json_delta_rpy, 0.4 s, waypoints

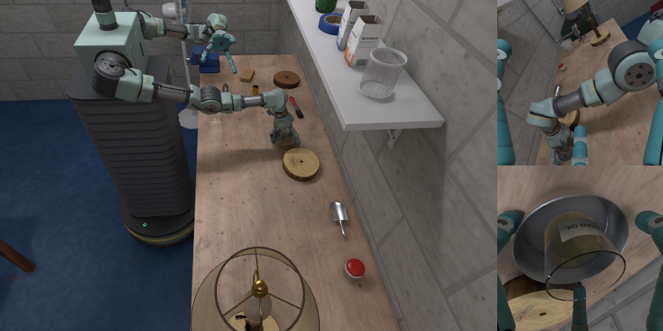R 733 -137 41, 31 3 -95, 94 11 31, 125, tips 0 -72 146, 61 35 147, -61 34 147. L 445 -38 395, 9 -99 -13, -100 -8 -3, 142, tips 0 82 147, 71 -41 147, -71 -41 147. Camera 432 -1127 1005, 8 64 -76, 100 -9 3

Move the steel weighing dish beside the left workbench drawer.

{"right": {"position": {"x": 22.6, "y": 3.2, "z": 15.3}, "rotation": {"roll": 1.2, "pitch": -10.6, "yaw": -0.1}, "thumb": {"thumb_x": 0.0, "thumb_y": 2.0, "thumb_z": 0.0}, "index": {"index_x": 0.4, "index_y": 0.6, "index_z": -0.4}, "middle": {"middle_x": 0.1, "middle_y": 0.5, "middle_z": -0.8}}, "left": {"position": {"x": 0.1, "y": 0.0, "z": -0.1}}}
